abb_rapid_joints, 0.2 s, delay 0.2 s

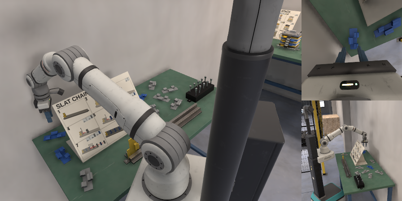R joints 20 58 62 4 57 123, 732 -225 125, 6 4 -100, -58 81 0, 36. Torso joints 598. Base. Camera -42 389 782, 27 -77 -58, -95 -29 -6
MoveAbsJ [19.6,58.5,62.4,4.1,56.7,122.6], vmax, fine, tool0;
g_MoveTo 35.9;
Set_torso [598.1];
Set_base [0.0,0.0,0.0];

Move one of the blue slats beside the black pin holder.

MoveAbsJ [19.5,63.5,59.7,4.6,53.4,124.7], vmax, fine, tool0;
Set_base [-0.1,0.0,0.0];
